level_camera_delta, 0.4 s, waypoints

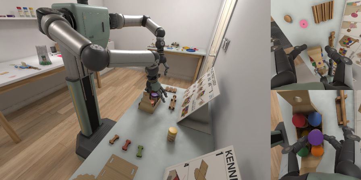R 140 462 708, 19 93 30, 87 -1 -50, 38, tips 0 -29 145, 23 79 145, 0 27 147, -23 80 145. L 226 397 941, 11 94 -31, 74 -29 -61, 51, tips 0 36 145, 23 -100 132, 0 -33 146, -23 -99 132. Base. Camera 566, 1 51 86, 100 -2 0

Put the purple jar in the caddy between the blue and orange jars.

R500529499500500499485t500509498i500500500m500487496r500500500 L500500500500500500501t500501500i500496496r500495495 B500500500
